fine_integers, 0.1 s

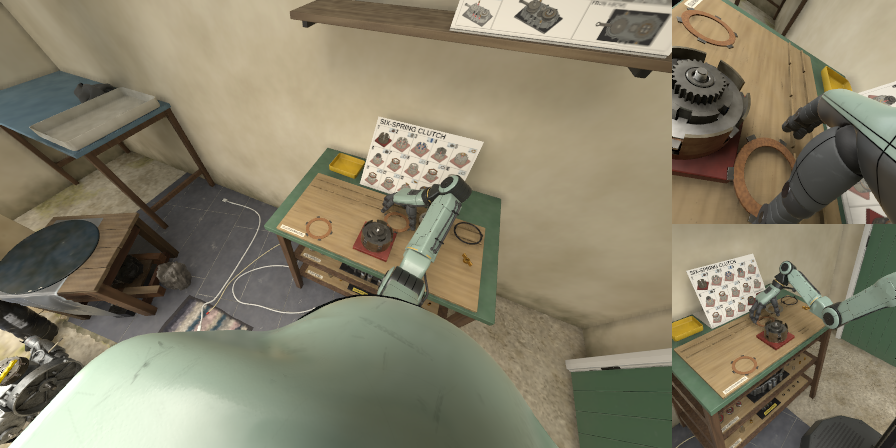R 661 26 58, 0 1 -100, 33 94 1, 115, tips 19 -13 147, 30 123 150, 8 126 150, -13 48 79. Base. Camera 58 20 767, 53 25 -81, 43 -90 0
66051,2571,5837,-5320,-30931,-141,11520,1913,-1331,14737,3043,12338,14983,810,12553,15007,-1341,4835,7948,0,0,0

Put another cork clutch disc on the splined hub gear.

66151,2522,5025,-5302,-30875,-47,11520,1925,-1341,14747,3046,12510,14980,804,12624,15001,-1339,4836,7937,-5,6,3
